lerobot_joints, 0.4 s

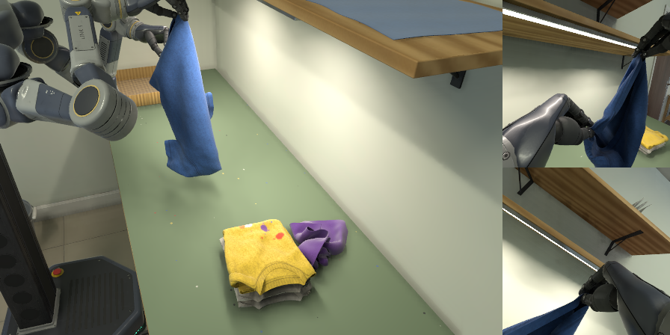R joints 42 101 -47 123 38 -88 66, 487 -104 1322, 78 13 -62, 62 3 78, 0, tips 12 43 125, 20 51 126, 3 52 126, -13 47 122, -27 49 110. L joints 28 43 -24 125 55 -84 42, 458 61 1163, 19 -75 -64, -92 9 -39, 0, tips 14 -39 126, 22 -50 126, 3 -48 126, -13 -47 122, -28 -49 109. Torso joints 568. Base. Camera 359 -1138 1563, 24 79 -56, 96 -28 1
{"right_j1.pos": 42.0, "right_j2.pos": 101.4, "right_j3.pos": -47.1, "right_j4.pos": 122.7, "right_j5.pos": 38.4, "right_j6.pos": -88.0, "right_j7.pos": 66.3, "right_grip.pos": 0, "right_thumb_x.pos": 11.6, "right_thumb_y.pos": 43.1, "right_thumb_z.pos": 124.7, "right_index_x.pos": 20.5, "right_index_y.pos": 51.1, "right_index_z.pos": 125.8, "right_middle_x.pos": 3.1, "right_middle_y.pos": 51.9, "right_middle_z.pos": 125.6, "right_ring_x.pos": -12.8, "right_ring_y.pos": 47.3, "right_ring_z.pos": 121.9, "right_little_x.pos": -27.2, "right_little_y.pos": 49.0, "right_little_z.pos": 109.6, "left_j1.pos": 28.1, "left_j2.pos": 43.4, "left_j3.pos": -24.3, "left_j4.pos": 124.6, "left_j5.pos": 54.7, "left_j6.pos": -84.0, "left_j7.pos": 41.8, "left_grip.pos": 0, "left_thumb_x.pos": 14.5, "left_thumb_y.pos": -39.0, "left_thumb_z.pos": 125.8, "left_index_x.pos": 21.9, "left_index_y.pos": -50.5, "left_index_z.pos": 125.6, "left_middle_x.pos": 2.7, "left_middle_y.pos": -48.0, "left_middle_z.pos": 126.1, "left_ring_x.pos": -12.8, "left_ring_y.pos": -47.0, "left_ring_z.pos": 121.8, "left_little_x.pos": -27.7, "left_little_y.pos": -48.8, "left_little_z.pos": 109.0, "t1.pos": 568.1, "forward.pos": 0.0, "left.pos": 0.0, "turn_left.pos": 0.0}

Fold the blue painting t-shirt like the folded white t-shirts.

{"right_j1.pos": 43.0, "right_j2.pos": 99.9, "right_j3.pos": -46.4, "right_j4.pos": 124.4, "right_j5.pos": 40.1, "right_j6.pos": -88.7, "right_j7.pos": 66.0, "right_grip.pos": 0, "right_thumb_x.pos": 16.6, "right_thumb_y.pos": 62.2, "right_thumb_z.pos": 117.5, "right_index_x.pos": 20.4, "right_index_y.pos": 39.2, "right_index_z.pos": 120.9, "right_middle_x.pos": 4.0, "right_middle_y.pos": 45.8, "right_middle_z.pos": 122.8, "right_ring_x.pos": -12.8, "right_ring_y.pos": 47.7, "right_ring_z.pos": 121.9, "right_little_x.pos": -27.1, "right_little_y.pos": 49.0, "right_little_z.pos": 109.6, "left_j1.pos": 30.9, "left_j2.pos": 52.1, "left_j3.pos": -21.6, "left_j4.pos": 120.9, "left_j5.pos": 59.9, "left_j6.pos": -86.6, "left_j7.pos": 33.9, "left_grip.pos": 0, "left_thumb_x.pos": 17.0, "left_thumb_y.pos": -63.1, "left_thumb_z.pos": 116.9, "left_index_x.pos": 20.3, "left_index_y.pos": -41.3, "left_index_z.pos": 121.7, "left_middle_x.pos": 4.4, "left_middle_y.pos": -41.9, "left_middle_z.pos": 122.8, "left_ring_x.pos": -12.8, "left_ring_y.pos": -47.2, "left_ring_z.pos": 121.8, "left_little_x.pos": -27.8, "left_little_y.pos": -49.3, "left_little_z.pos": 109.0, "t1.pos": 568.1, "forward.pos": 0.0, "left.pos": 0.1, "turn_left.pos": 0.0}
